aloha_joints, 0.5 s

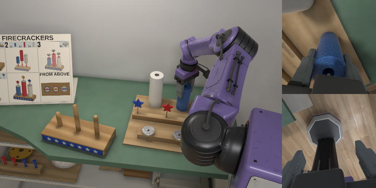R joints 128 46 85 127 87 113 -136, 325 -109 363, 0 0 -100, 0 -100 0, 94. L joints 110 -6 -36 69 63 -65 41, 593 390 101, 0 0 -100, 88 -48 0, 49. Torso joints 830. Base. Camera -399 226 894, 73 26 -64, 36 -93 3
[1.919, -0.110, -0.625, 1.197, 1.093, -1.134, 0.719, 0.52, 2.229, 0.802, 1.491, 2.215, 1.526, 1.974, -2.381, 1.00, 0.830, 0.000, 0.000, 0.000]

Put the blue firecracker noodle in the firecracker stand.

[2.069, -0.145, -0.660, 1.292, 1.097, -1.234, 0.720, 0.46, 2.229, 0.803, 1.491, 2.218, 1.526, 1.973, -2.379, 1.00, 0.831, 0.000, 0.000, 0.000]
